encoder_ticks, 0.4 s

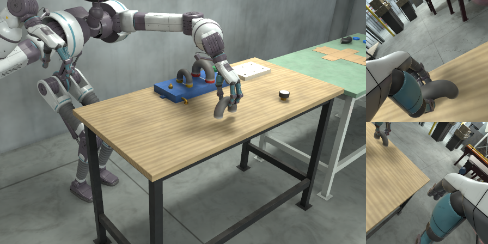R joints 13 75 68 127 89 -102 24, 462 -519 1128, 0 0 -100, 100 0 0, 119, tips 21 -14 152, 30 130 154, 6 130 155. L joints 129 18 -90 70 68 -64 45, 967 -44 951, 0 0 -100, -98 21 0, 35, tips 21 -31 153, 34 -87 155, 9 -87 154. Torso joints 314. Base. Camera 1589 -1395 1640, -47 74 -48, 84 54 2
2198,2905,2827,3495,3066,888,2321,119,21,-14,152,30,130,154,6,130,155,3513,2257,1021,2848,2822,1317,2560,35,21,-31,153,34,-87,155,9,-87,154,314,0,0,2048

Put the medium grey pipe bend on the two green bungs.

2198,2905,2828,3496,3066,887,2321,119,21,-14,152,30,130,154,6,130,155,3568,2343,1006,2979,2794,1203,2747,21,25,-64,142,32,-69,150,8,-70,148,314,0,0,2048
